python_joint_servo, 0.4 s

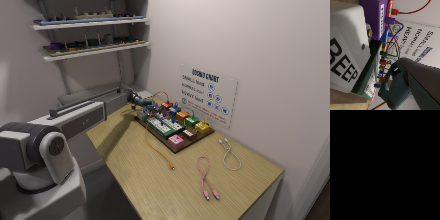R joints -34 76 247 -69 -99 40, 685 190 87, -29 -84 -47, 92 -38 11, 0, tips 19 37 104, 19 59 105, 7 32 69, -8 29 63, -17 31 56. Torso joints 702. Base. Camera 45 -591 693, 60 63 -49, 72 -70 -3
arm.servo_j([-0.589, 1.334, 0.247, -1.206, -1.725, 0.702])
arm.gripper.move(0.000)
arm.move_thumb(0.019, 0.037, 0.104)
arm.move_index(0.019, 0.059, 0.105)
arm.move_middle(0.007, 0.032, 0.069)
arm.move_ring(-0.008, 0.029, 0.063)
arm.move_little(-0.017, 0.031, 0.056)
torso.move(0.702)
base.move(0.000, 0.000, 0.000)

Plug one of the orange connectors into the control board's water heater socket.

arm.servo_j([-0.584, 1.340, 0.248, -1.174, -1.726, 0.660])
arm.move_thumb(0.020, 0.053, 0.091)
arm.move_index(0.022, 0.044, 0.096)
arm.move_ring(-0.009, 0.029, 0.062)
arm.move_little(-0.016, 0.031, 0.057)
